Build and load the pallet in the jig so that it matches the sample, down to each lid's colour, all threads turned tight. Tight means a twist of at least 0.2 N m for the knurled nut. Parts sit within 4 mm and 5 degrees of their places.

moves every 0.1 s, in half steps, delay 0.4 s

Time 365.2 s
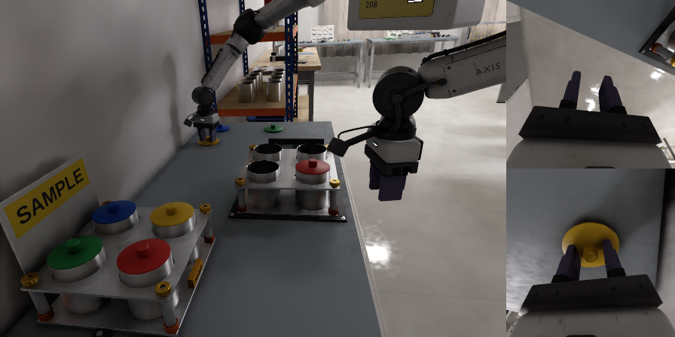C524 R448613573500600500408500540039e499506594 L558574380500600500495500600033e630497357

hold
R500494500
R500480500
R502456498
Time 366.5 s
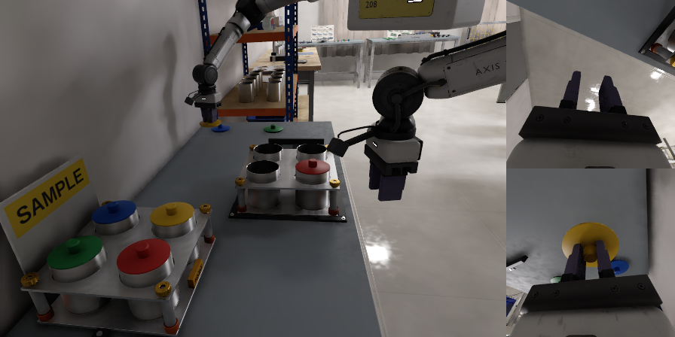C524 R457587562499600500408499540021e502487606 L557574380500600500495500600033e630497357

R596492394
R594490394
R596490394
R596490394
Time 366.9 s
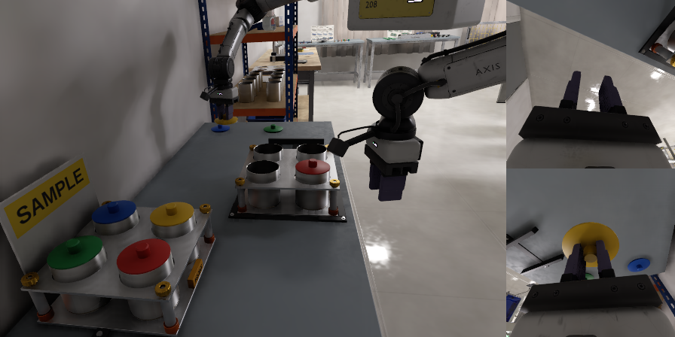C524 R474583544499600500408499540021e501489604 L558574380500600500495500600033e630497357

R594492394
R594492394e481578409
R594490394e485578395
R594490394e493580386
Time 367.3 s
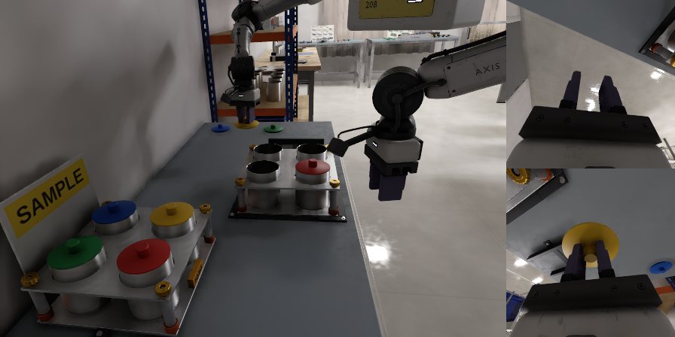C524 R496580519500600500408500540021e495503592 L558574380500600500495500600033e630497357

R594490394e502578377
R594490396
R585492405
R570498421
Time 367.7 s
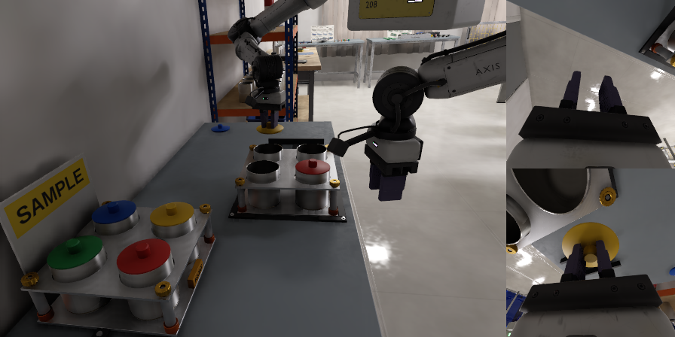C524 R516578497500600500408500540021e493520571 L558574380500600500495500600033e630497357

R549506447
R527518473
R511520491
hold
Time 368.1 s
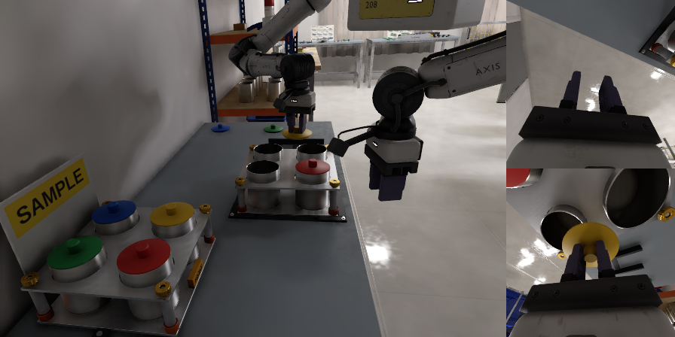C524 R534577476500600500408500540021e496533546 L558574380500600500495500600033e630497357

hold
hold
hold
hold
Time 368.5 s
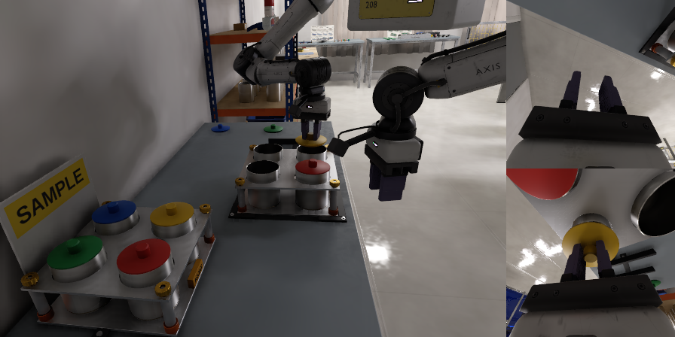C524 R539579471500600500408500540021e499536542 L558574380500600500495500600033e630497357

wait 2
R500508504
R503514508
R505518512
R505518510
R503518506
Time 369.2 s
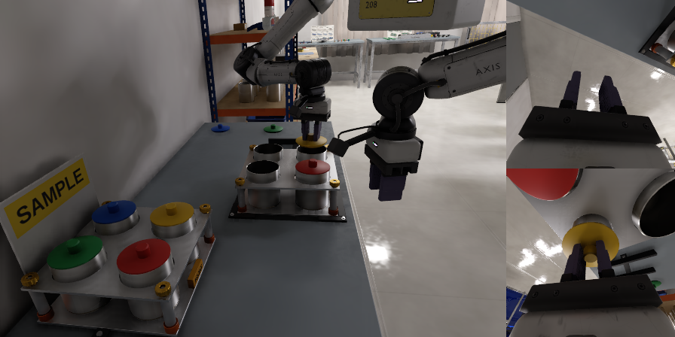C524 R539580471500600500408500540021e499536542 L558574380500600500495500600033e630497357

R502516504
R500516502
R500516500
hold
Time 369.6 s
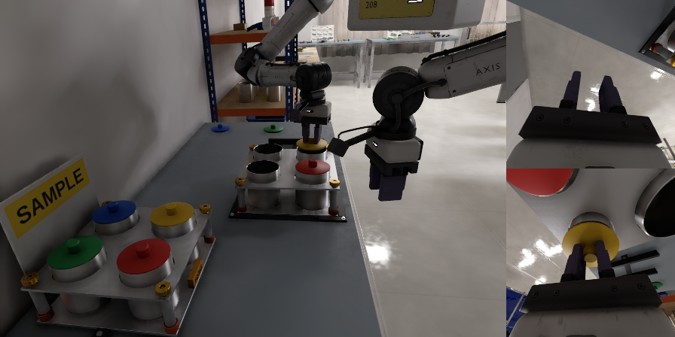C524 R540583473500600500408500540021e500537544 L558574380500600500495500600033e630497357

R500502500500500500513
R500502500
hold
hold
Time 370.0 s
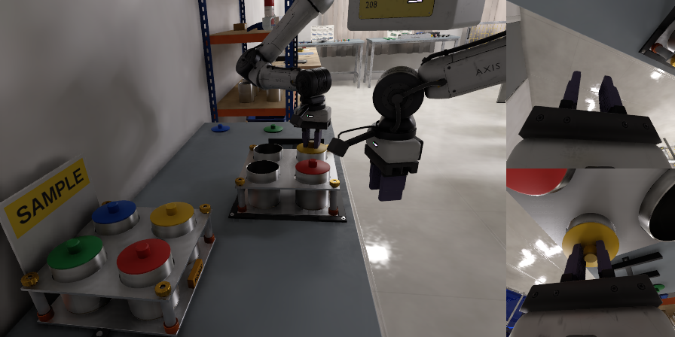C524 R540587473500600500408500540021e501538545 L558574380500600500495500600033e630497357

hold
hold
hold
hold
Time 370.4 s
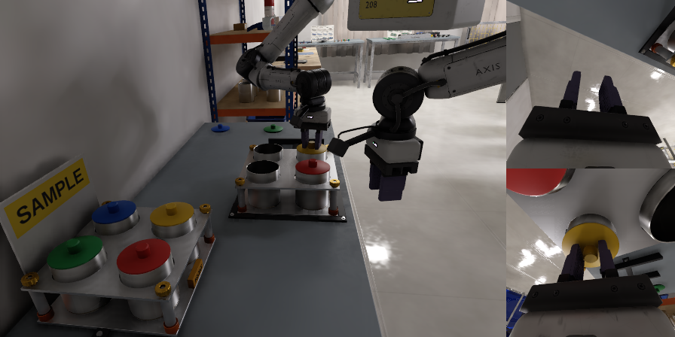C524 R540587473500600500408500540034e501538545 L558574380500600500495500600033e630497357

R500488500500500500505
R500472500
R498450500
R497440506e480478496
R487454527
R477482553
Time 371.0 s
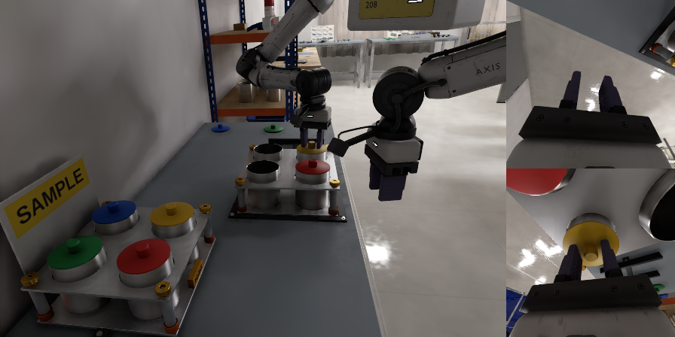C524 R540585473500600500408500540034e501538545 L558574380500600500495500600033e630497357

R466508584
R458522605
R453528617
R456530621
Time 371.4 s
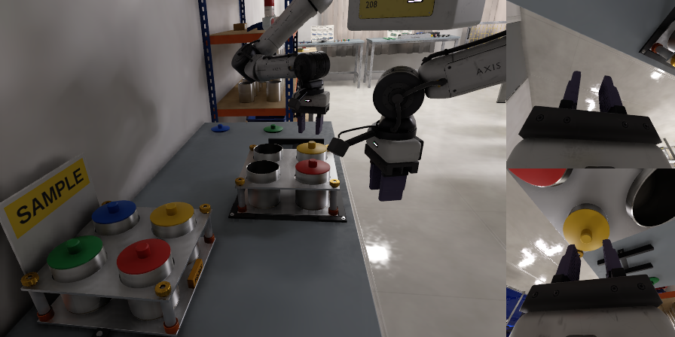C524 R538575478500600500408500540039e496533549 L557574380500600500495500600033e630497357

R458530623
R462530624
R465530628
R469530630
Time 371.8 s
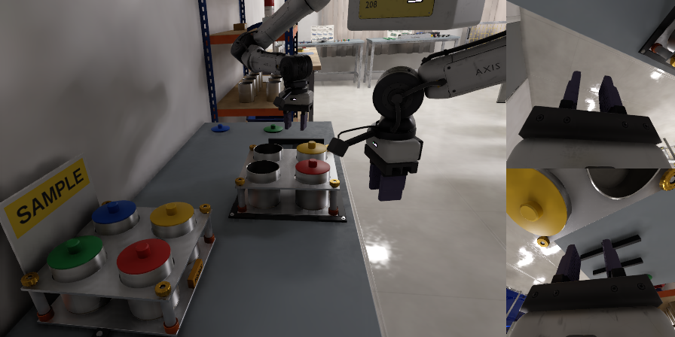C524 R530580498500600500408500540039e496526568 L558574380500600500495500600033e630497357

R475528633
R479528635
R484530638
R488530640
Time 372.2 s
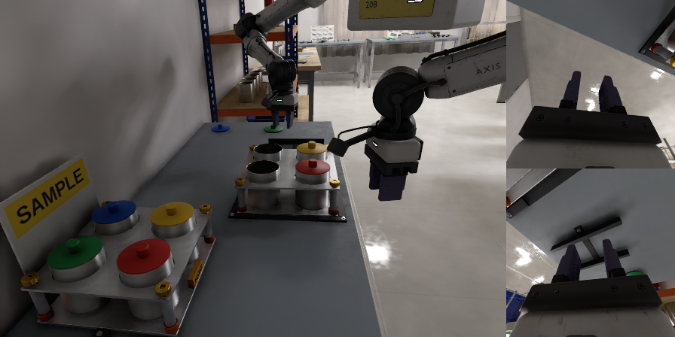C524 R522586524500600500408500540039e500509593 L558574380500600500495500600033e630497357

R492528641
R496528641
R498528643
R502528642
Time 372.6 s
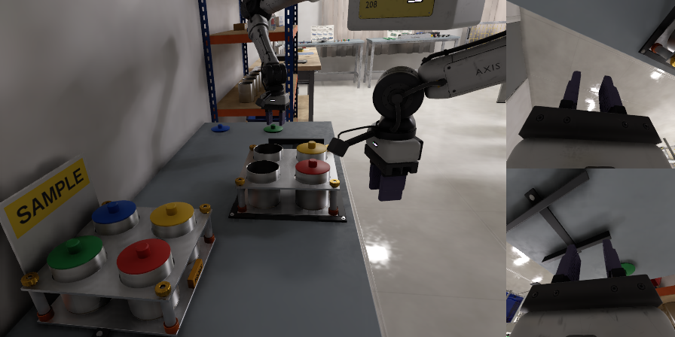C524 R518592553500600500408500540039e506491608 L558574380500600500495500600033e630497357

R503524628
R504520604
R503514572
R503510546
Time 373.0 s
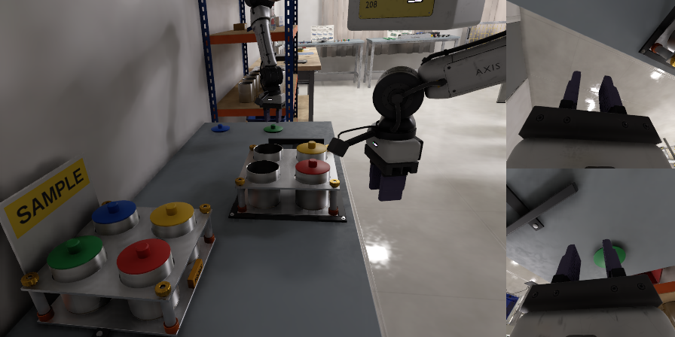C524 R517598582500600500408500540039e510478614 L558574380500600500495500600033e630497357

R500506520
R501502506
R500500500
hold
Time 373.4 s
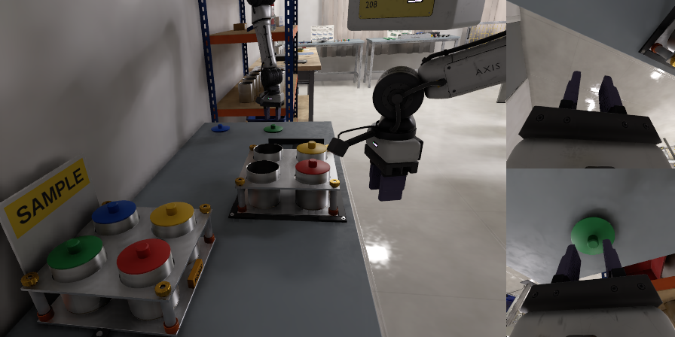C524 R518602602500600500408500540039e511475615 L558574380500600500495500600033e630497357

hold
R500508498
R502520498
R502538498
R504548498
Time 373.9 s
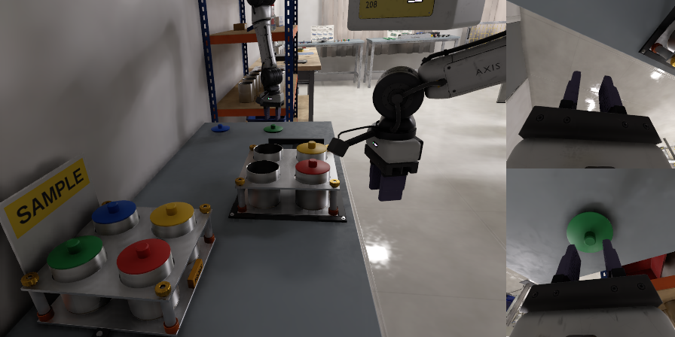C524 R518603604500600500408500540039e511476615 L558574380500600500495500600033e630497357

R502542498
R500528500
R498512500
R500504500
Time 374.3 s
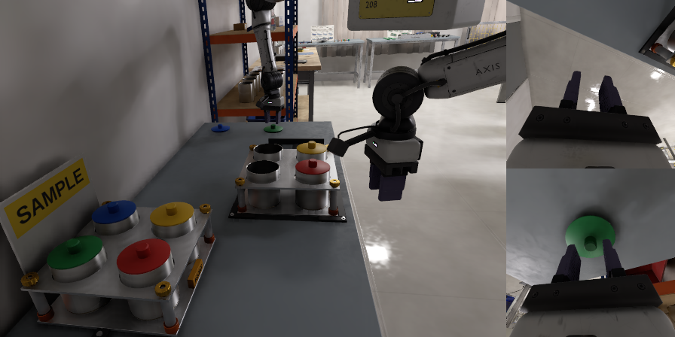C524 R518609603500600500408500540039e511482614 L558574380500600500495500600033e630497357

hold
hold
R500500500500500500474
hold
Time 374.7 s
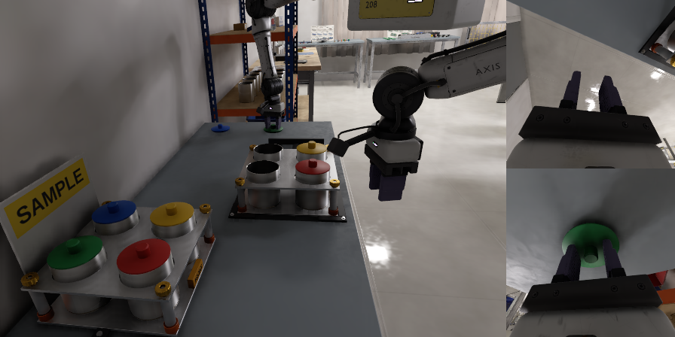C524 R518613603500600500408500540039e510486614 L558574380500600500495500600033e630497357

hold
hold
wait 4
R500498500
R500486500
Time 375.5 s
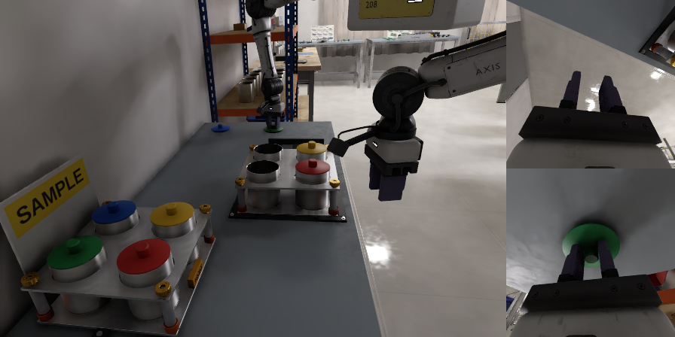C524 R518613603500600500408500540022e511486614 L558574380500600500495500600033e630497357

R500470500
R498444496
R497422486
R494402462e513412513
R493400434
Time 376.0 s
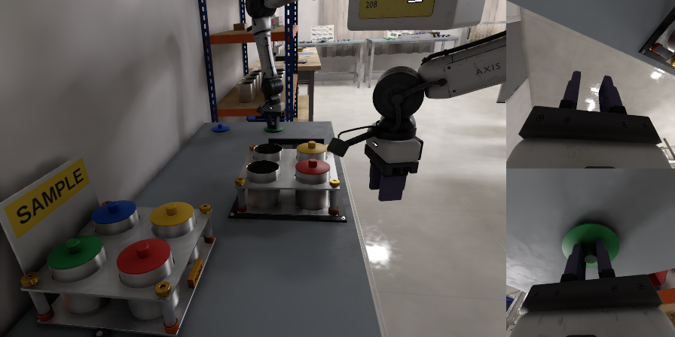C524 R519611603500600500408500540021e511483614 L558574380500600500495500600033e630497357

R492418404
R490444382
R487470367
R486484361
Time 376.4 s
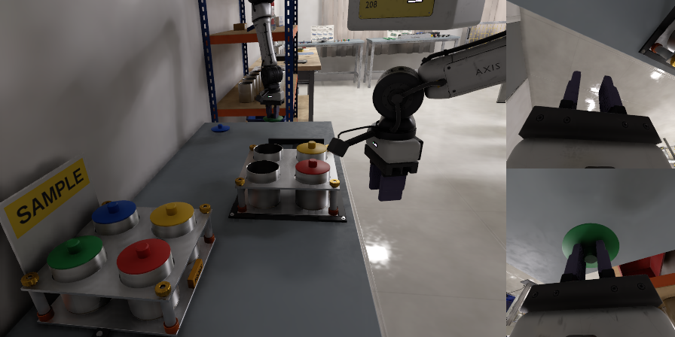C524 R518597600500600501408500540021e512471616 L558574380500600500495500600033e630497357

R488492361
R488492361
R486492361
R484492361
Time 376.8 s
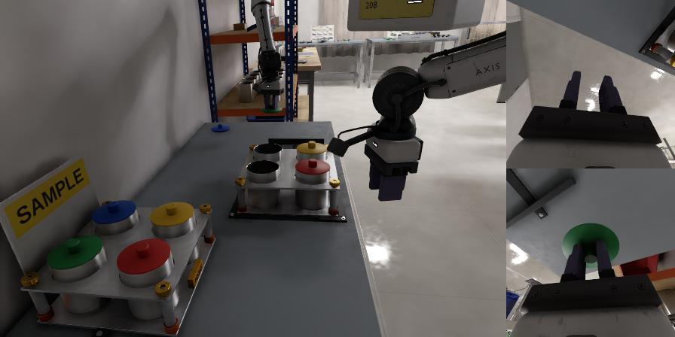C524 R516584577500600500408500540021e512466615 L558574380500600500495500600033e630497357

R486492363
R486494363e464604423
R486494363e463598407
R486492361
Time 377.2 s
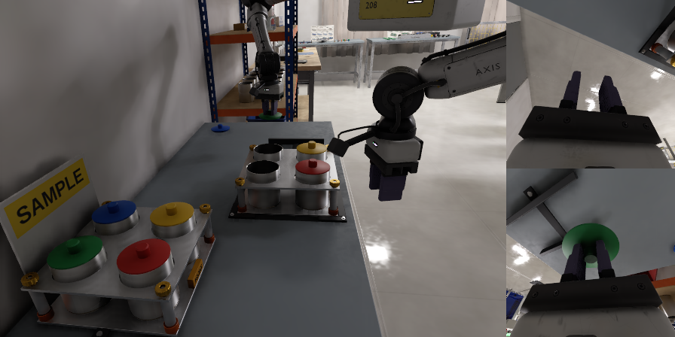C524 R513582548500600500408500540021e507484611 L558574380500600500495500600033e630497357

R486492363
R486492363
R486492363
R486490361
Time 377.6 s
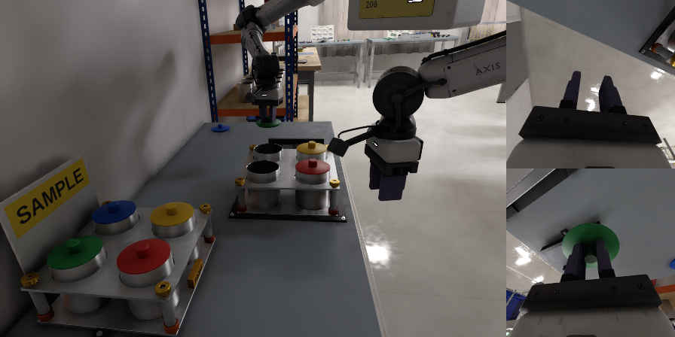C524 R510580516500600500408500540021e498510590 L557574380500600500495500600033e629497357

R488490362
R486492365
R487492367e495514370
R487492371
